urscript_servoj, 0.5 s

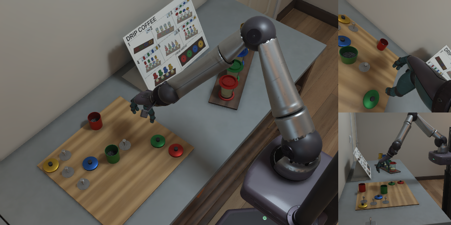R joints 17 49 39 101 -100 28 89, 610 114 996, 0 0 -100, 100 4 0, 66, tips 15 6 125, 24 87 126, 6 87 125, -10 41 66, -21 39 59. Torso joints 804. Base. Camera -35 720 2180, 39 -46 -80, -76 -65 0
servoj([0.3010, 0.8574, 0.6879, 1.7647, -1.7453, 0.4870, 1.5550])
rq_move(80)
set_thumb([0.015, 0.006, 0.125])
set_index([0.024, 0.087, 0.126])
set_middle([0.006, 0.087, 0.125])
set_ring([-0.010, 0.041, 0.066])
set_little([-0.021, 0.039, 0.059])
set_torso([0.804])
set_base([0.000, 0.000, 0.0000])

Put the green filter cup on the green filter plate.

servoj([0.0543, 1.0249, 0.7209, 1.5519, -1.7032, 0.5513, 1.4323])
set_little([-0.022, 0.039, 0.060])
set_base([0.000, 0.000, 0.0001])
